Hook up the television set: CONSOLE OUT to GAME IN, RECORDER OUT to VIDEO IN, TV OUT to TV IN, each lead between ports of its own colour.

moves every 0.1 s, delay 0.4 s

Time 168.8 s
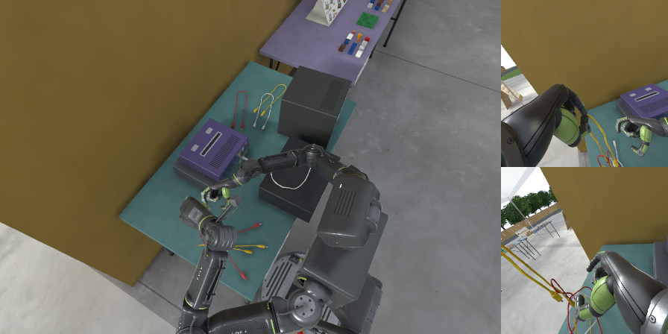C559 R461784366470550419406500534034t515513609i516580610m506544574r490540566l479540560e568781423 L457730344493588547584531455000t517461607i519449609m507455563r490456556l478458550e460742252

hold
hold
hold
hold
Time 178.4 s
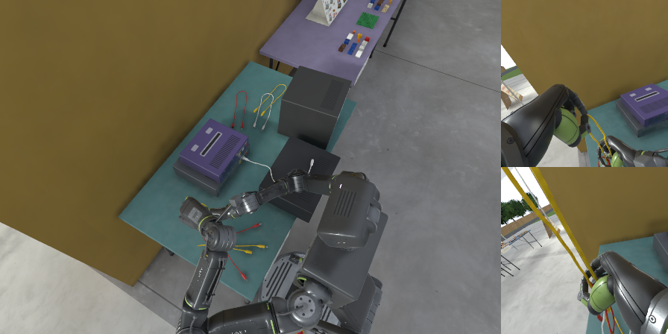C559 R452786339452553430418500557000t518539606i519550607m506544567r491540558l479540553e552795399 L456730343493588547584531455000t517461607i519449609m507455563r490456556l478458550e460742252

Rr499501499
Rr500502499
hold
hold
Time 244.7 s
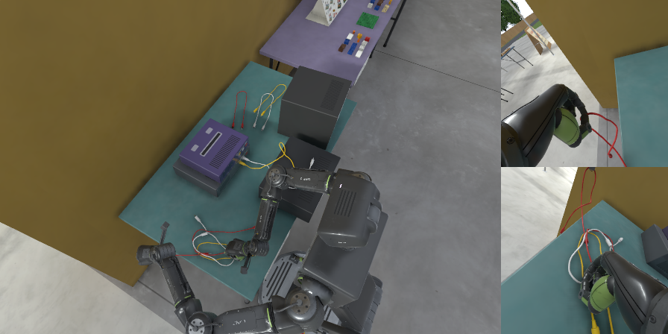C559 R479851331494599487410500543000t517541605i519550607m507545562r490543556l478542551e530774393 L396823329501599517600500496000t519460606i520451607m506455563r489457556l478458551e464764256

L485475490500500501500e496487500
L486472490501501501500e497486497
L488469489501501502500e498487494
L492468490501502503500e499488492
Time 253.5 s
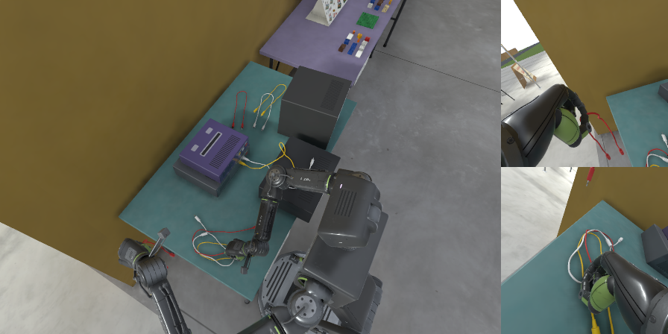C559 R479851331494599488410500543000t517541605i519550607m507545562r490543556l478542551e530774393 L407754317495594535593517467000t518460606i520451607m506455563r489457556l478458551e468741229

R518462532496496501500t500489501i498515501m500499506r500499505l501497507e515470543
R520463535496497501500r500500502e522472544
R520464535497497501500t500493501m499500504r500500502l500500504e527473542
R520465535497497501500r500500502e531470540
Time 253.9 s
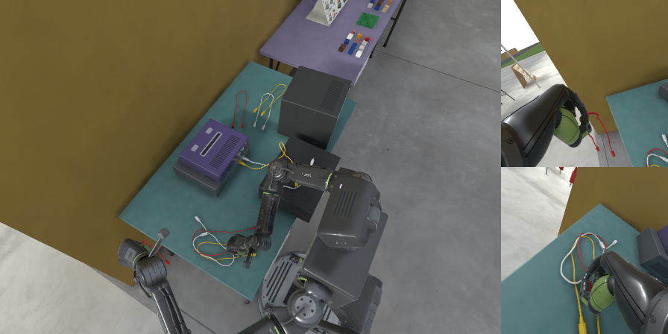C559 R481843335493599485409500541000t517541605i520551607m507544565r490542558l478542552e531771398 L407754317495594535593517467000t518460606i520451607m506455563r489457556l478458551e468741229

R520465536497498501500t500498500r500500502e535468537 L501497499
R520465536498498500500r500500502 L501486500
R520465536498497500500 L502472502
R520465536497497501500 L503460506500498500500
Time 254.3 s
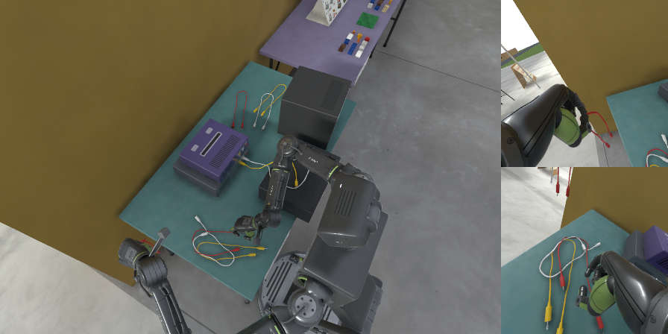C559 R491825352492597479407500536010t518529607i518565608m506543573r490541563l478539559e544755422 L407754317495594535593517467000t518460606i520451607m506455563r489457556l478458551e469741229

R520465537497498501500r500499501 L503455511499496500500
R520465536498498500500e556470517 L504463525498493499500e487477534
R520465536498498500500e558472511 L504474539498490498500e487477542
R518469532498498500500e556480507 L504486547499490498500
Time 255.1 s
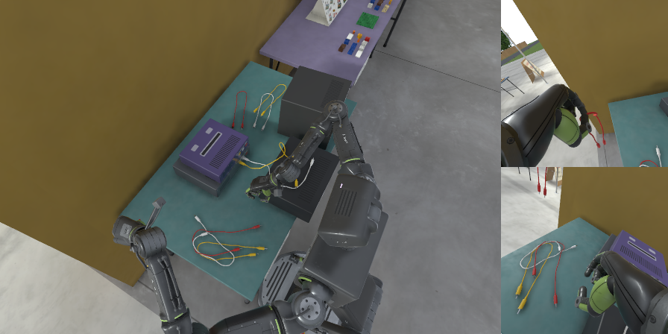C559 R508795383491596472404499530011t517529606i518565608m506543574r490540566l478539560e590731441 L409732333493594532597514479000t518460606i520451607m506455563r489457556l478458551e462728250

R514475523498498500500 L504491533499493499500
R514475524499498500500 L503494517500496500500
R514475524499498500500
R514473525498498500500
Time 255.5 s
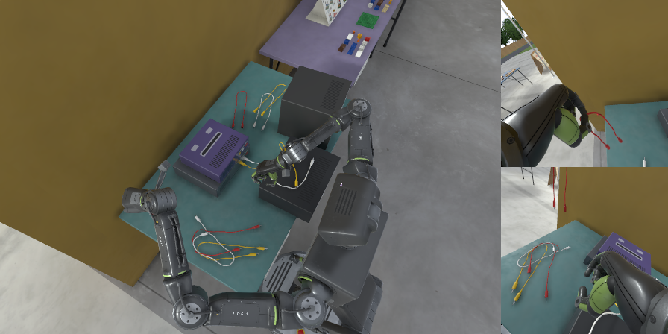C559 R514784394491595469404500528011t517529606i518565608m506543574r490540566l478539560e609730439 L411730354491595529599512492000t518460606i520451607m506455563r489457556l478458551e461723272

R515470527498498500500
R517467531498498500500
R519465535498498500500 L501499500
R520465536497497500500
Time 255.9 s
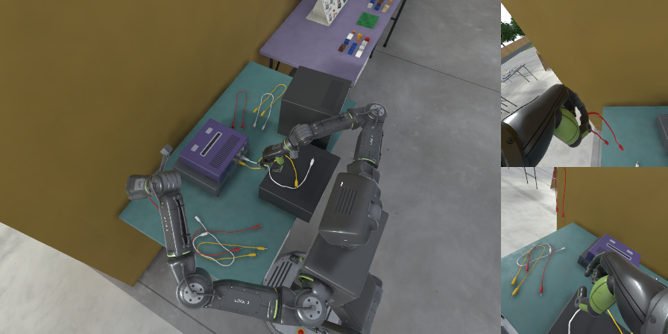C559 R520774404491594466403500525011t517529606i518565608m506543574r490540566l478539560e619733436 L411729359490595528599512496000t518460606i520451607m506455563r489457556l478458551e462721278

R519465534497497500500
R516469529497497500500
R513475522497497500500
R507485512
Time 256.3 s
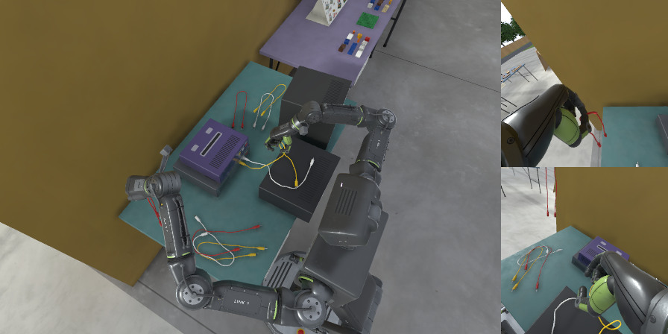C559 R528760418491592463403500522011t517529606i518565608m506543574r490540566l478539560e628736433 L411729359490595528599512496000t518460606i520451607m506455563r489457556l478458551e462721278

R502494503500499500500
hold
hold
hold
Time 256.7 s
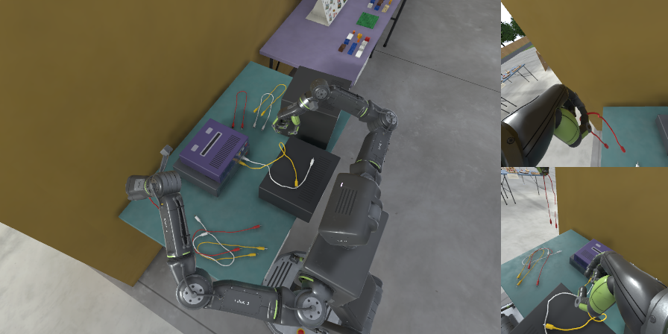C559 R535747430492590458402500518011t517529606i518565608m506543574r490540566l478539560e629736433 L411729359490595528599512496000t518460606i520451607m506455563r489457556l478458551e462721278

hold
L500499497
R500499497 L500499496
hold
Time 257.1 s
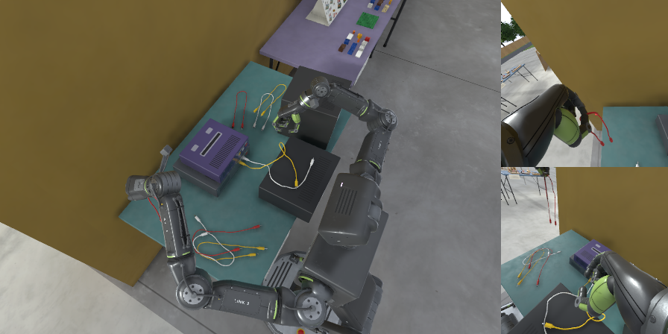C559 R535747430493590458401500517011t517529606i518565608m506543574r490540566l478539560e629736433 L411729359490595528599512496000t518460606i520451607m506455563r489457556l478458551e462721278

R500499497
hold
hold
hold
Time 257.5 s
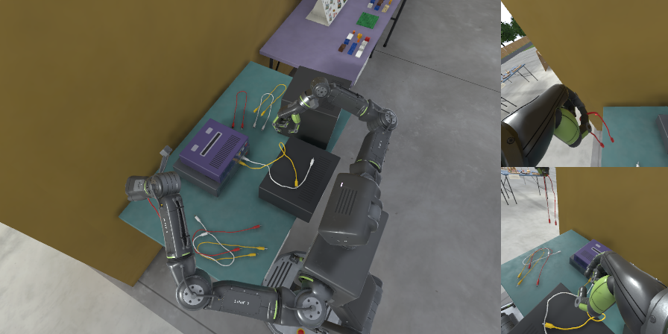C559 R535747430493590458402500517011t517529606i518565608m506543574r490540566l478539560e629736433 L411729359490595528599512496000t518460606i520451607m506455563r489457556l478458551e462721277

hold
hold
B499499499
B497494495
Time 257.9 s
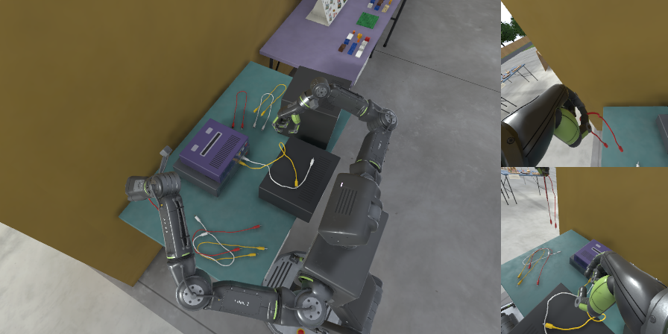C559 R534748430493590458402500517011t517529606i518565608m506543574r490540566l478539560e629736433 L411729359490595528599512496000t518460606i520451607m506455563r489457556l478458551e462721277

L501498498 B492487488
L503497500500500500500 B486478480
B480470472
B476463466
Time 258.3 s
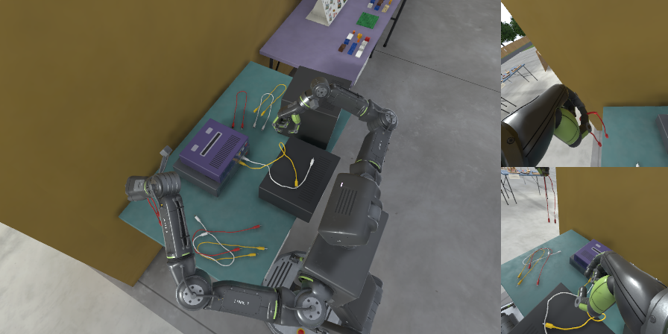C559 R535747430493591458402500518011t517529606i518565608m506543574r490540566l478539560e631736433 L412729360490595529599512495000t518460606i520451607m506455563r489457556l478458551e462721278

B472457460
B468452456
B465449452
B463446449
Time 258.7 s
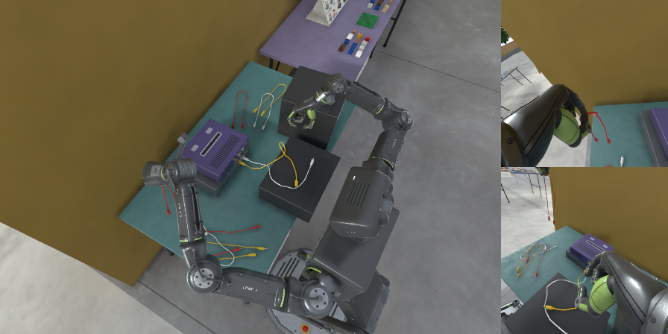C559 R559747439489591459403500526011t517529606i518565608m506543574r490540566l478539560e654736434 L430729379493595529599511487000t518460606i520451607m506455563r489457556l478458551e474721294

B462445447
B462444447
B463445448
B465448451
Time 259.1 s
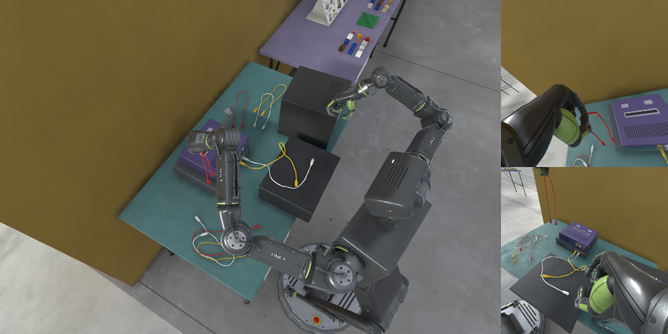C559 R602748452483590461408500539011t517529606i518565608m506543574r490540566l478539560e695736432 L466729410497595530596511473000t518460606i520451607m506455563r489457556l478458551e497721319

B467452455
B470456459
B475462465
B479468470
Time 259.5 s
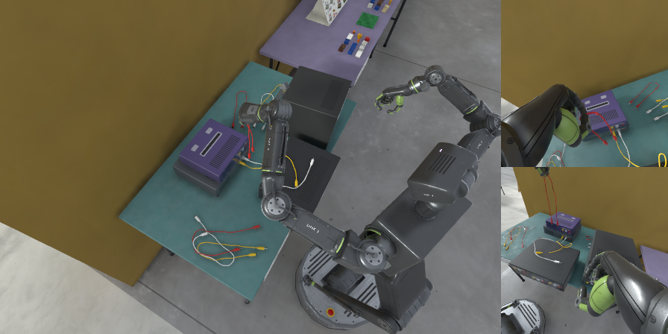C559 R646748457478590464414500552011t517529606i518565608m506543574r490540566l478539560e730736426 L505729435501595530591512460000t518460606i520451607m506455563r489457556l478458551e519721338

L498500499 B484476477
B490484485
B496492493
hold
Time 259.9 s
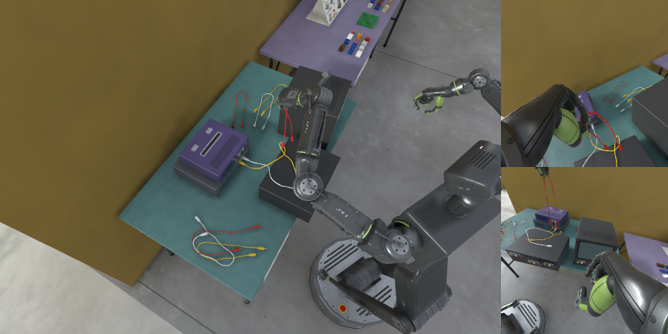C559 R686748456473590467422500562011t517529606i518565608m506543574r490540566l478539560e770736414 L544729453505595530585512449000t519460606i520451607m506455563r489457556l478458551e549721357

hold
hold
hold
hold
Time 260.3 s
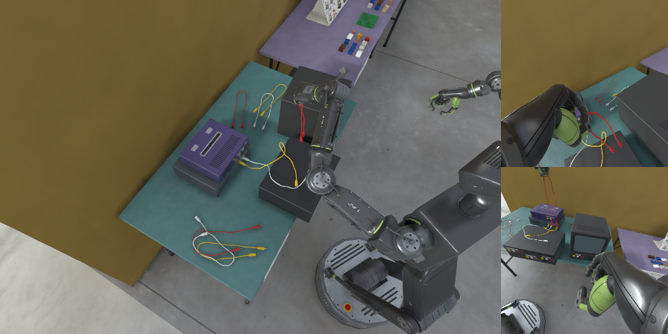C559 R695748455472590468424500565011t517529606i518565608m506543574r490540566l478539560e777736411 L552729456506595529584512446000t519460606i520451607m506455563r489457556l478458551e555721360

hold
hold
hold
hold
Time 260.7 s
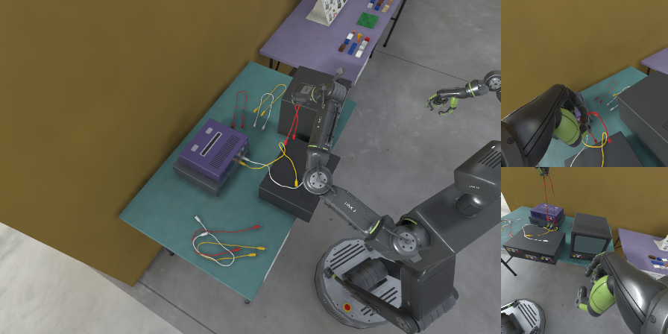C559 R694748456473590467424500565011t517529606i518565608m506543574r490540566l478539560e777736410 L551729456506595530584511446000t519460606i520451607m506455563r489457556l478458551e554721360

hold
hold
L501498498
hold
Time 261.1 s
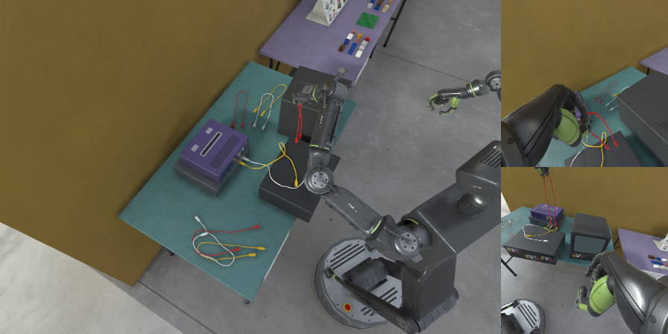C559 R694748456472590468424500565011t517529606i518565608m506543574r490540566l478539560e777736410 L552729456506595529584512446000t519460606i520451607m506455563r489457556l478458551e555721360

hold
L503497504500499500500
L506496510500497499500
L507499511499497499500
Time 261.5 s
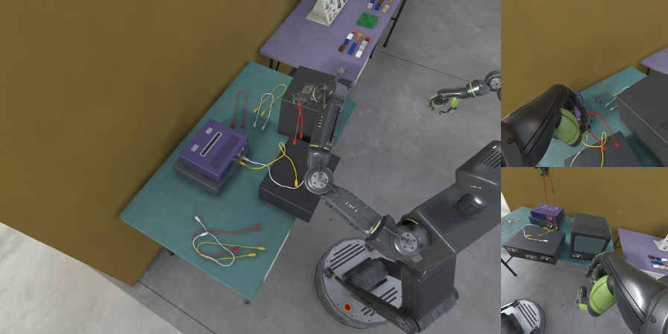C559 R695748456472590468424500565011t517529606i518565608m506543574r490540566l478539560e778736410 L552729456506595529584512446000t519460606i520451607m506455563r489457556l478458551e555721360

L505503508499497500500
L502502503
hold
hold
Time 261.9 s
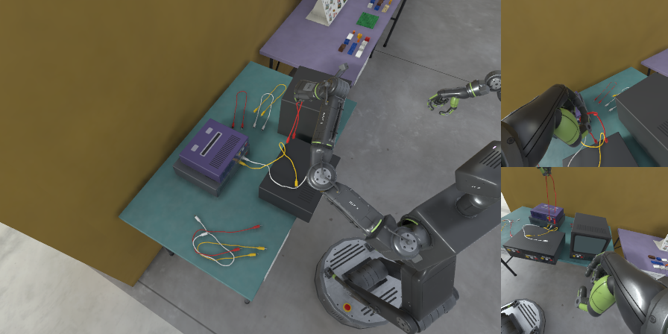C559 R694748456472590468424500565011t517529606i518565608m506543574r490540566l478539560e777736410 L554728460506596529585510449000t519460606i520451607m506455563r489457556l478458551e559719365

hold
hold
hold
hold
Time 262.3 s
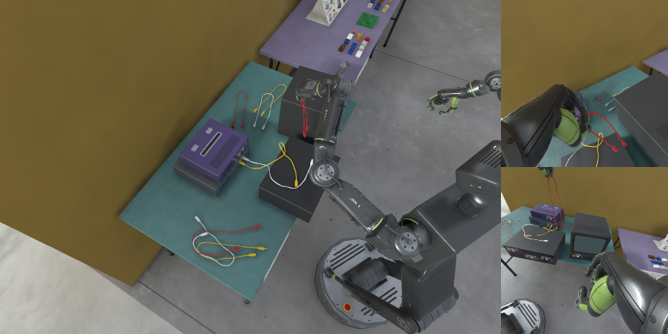C559 R695748456472590467424500565011t517529606i518565608m506543574r490540566l478539560e777736410 L555729461505596529586511450000t519460606i520451607m506455563r489457556l478458551e560719366

hold
hold
hold
hold
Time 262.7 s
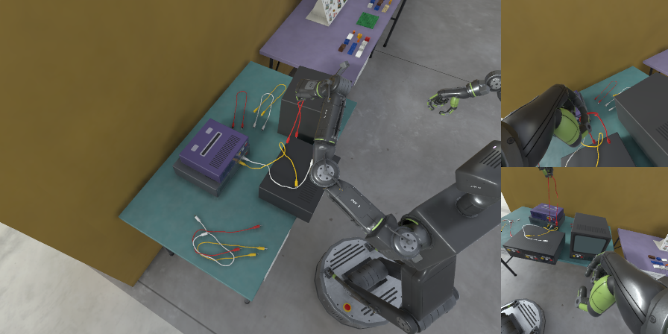C559 R695748456472590468424500565011t517529606i518565608m506543574r490540566l478539560e777736410 L555729461505596529586511450000t519460606i520451607m506455563r489457556l478458551e560719366

hold
hold
hold
hold
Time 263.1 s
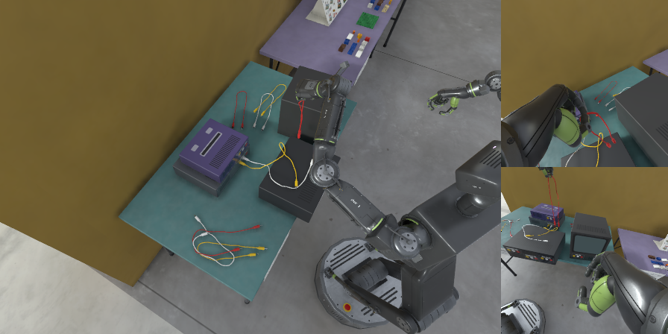C559 R694748456472590468424500565011t517529606i518565608m506543574r490540566l478539560e777736410 L555729461505596529586511450000t519460606i520451607m506455563r489457556l478458551e560719366

hold
hold
hold
hold
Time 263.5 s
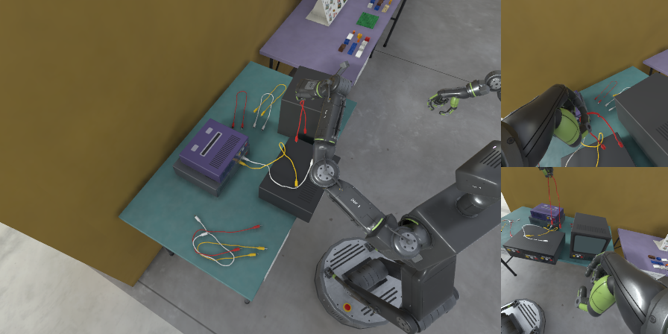C559 R695748456472590468424500565011t517529606i518565608m506543574r490540566l478539560e777736410 L555729461505596529586511450000t519460606i520451607m506455563r489457556l478458551e560719366

hold
hold
hold
hold
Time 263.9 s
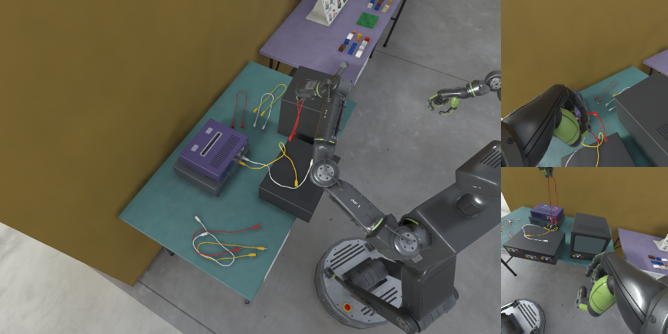C559 R695748456472590468424500565011t517529606i518565608m506543574r490540566l478539560e777736410 L555729461505596529586511450000t519460606i520451607m506455563r489457556l478458551e560719366

hold
hold
hold
hold
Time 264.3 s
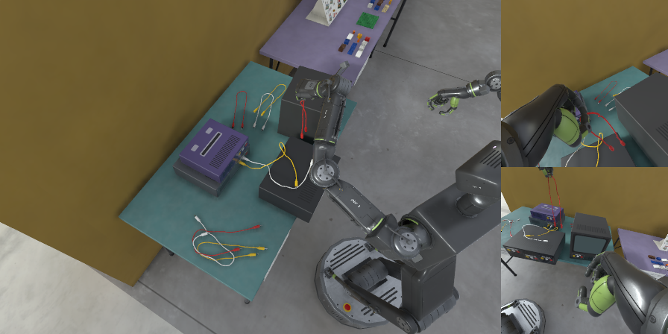C559 R695748456472590468424500565011t517529606i518565608m506543574r490540566l478539560e777736410 L555729461505596529586511450000t519460606i520451607m506455563r489457556l478458551e560719366

hold
hold
hold
hold
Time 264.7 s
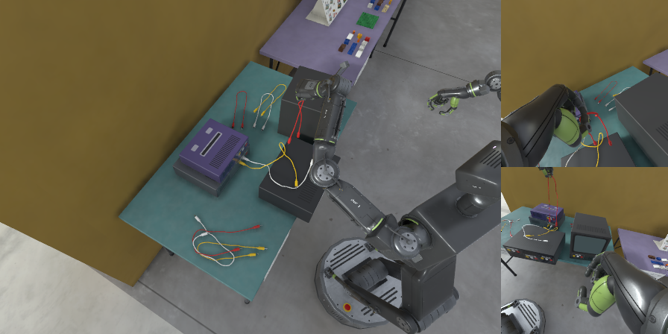C559 R695748456472590468424500565011t517529606i518565608m506543574r490540566l478539560e777736410 L555729461505596529586511450000t519460606i520451607m506455563r489457556l478458551e560719366

hold
hold
hold
hold
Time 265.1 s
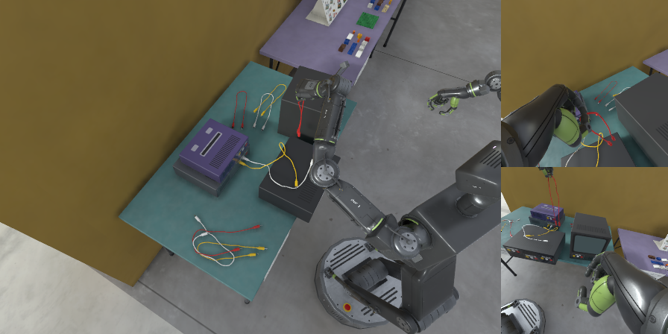C559 R695748456472590468424500565011t517529606i518565608m506543574r490540566l478539560e777736410 L555729461505596529586511450000t519460606i520451607m506455563r489457556l478458551e560719366

hold
hold
hold
hold
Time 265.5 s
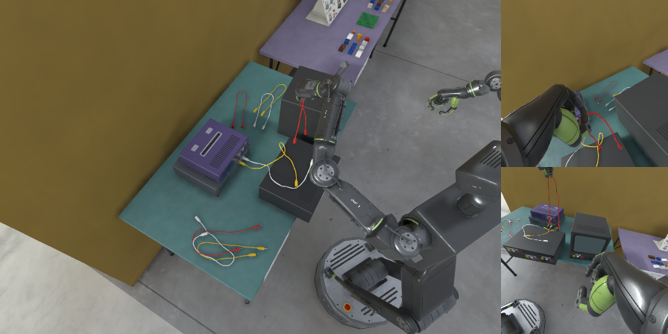C559 R695748456472590468424500565011t517529606i518565608m506543574r490540566l478539560e777736410 L555729461505596529586511450000t519460606i520451607m506455563r489457556l478458551e560719366

hold
hold
L499505497
L497511496
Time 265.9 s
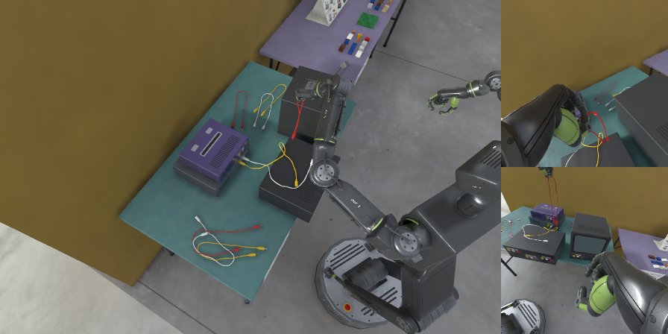C559 R695748456472590468424500565011t517529606i518565608m506543574r490540566l478539560e777736410 L555729461505596529586511450000t519460606i520451607m506455563r489457556l478458551e560719366

L496518494500500499500
L497522492
L501529489
L505534486499500499500
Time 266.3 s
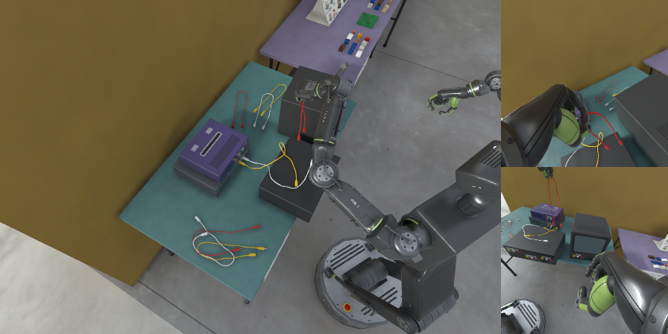C559 R695748456472590468424500565011t517529606i518565608m506543574r490540566l478539560e777736410 L555731461505596529586511450000t519460606i520451607m506455563r489457556l478458551e559720366

L512535485498500499500e490517490
L519531484498500499500
L524528483498500499500
L526527483498500499500
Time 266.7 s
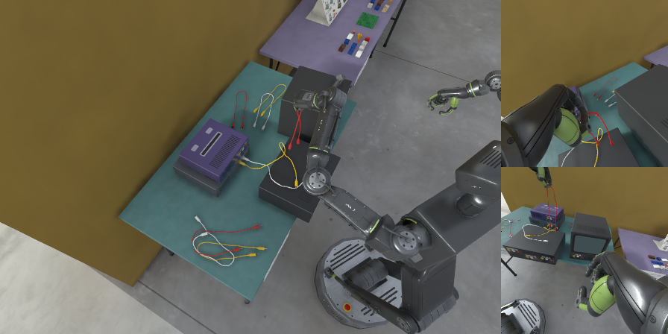C559 R694748456472590468424500565011t517529606i518565608m506543574r490540566l478539560e777736410 L554743458506596528586510450000t519460606i520451607m506455563r489457556l478458551e555727362

L527526483498500499500
L527526483498500499500
L527526483498500499500
L526526483498500499500e501511501
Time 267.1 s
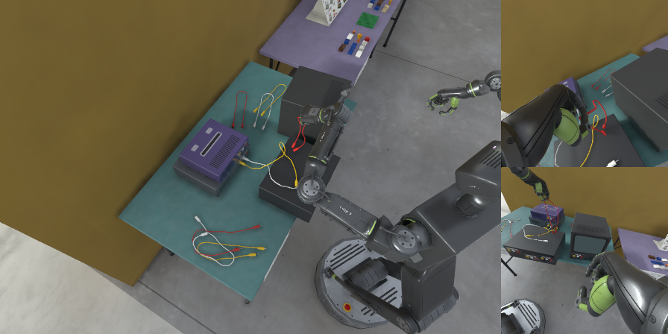C559 R695748456472590467424500565011t517529606i518565608m506543574r490540566l478539560e777736410 L565758450507596526586507450000t519460606i520451607m506455563r489457556l478458551e550736358

L527527483498500499500e501510501
L527527483498500499500
L527527484498500499500
L526527484498500499500
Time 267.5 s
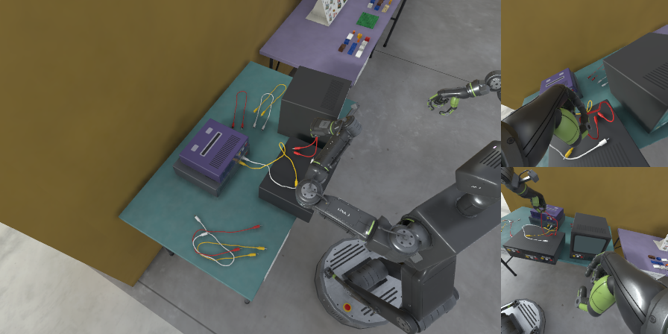C559 R695748456472590468424500565011t517529606i518565608m506543574r490540566l478539560e777736410 L575768444508597524586505450000t519460606i520451607m506455563r489457556l478458551e550741357

L525528485498500499500
L524529485498500499500
L525529485498500499500
L525529485498500499500e509515507
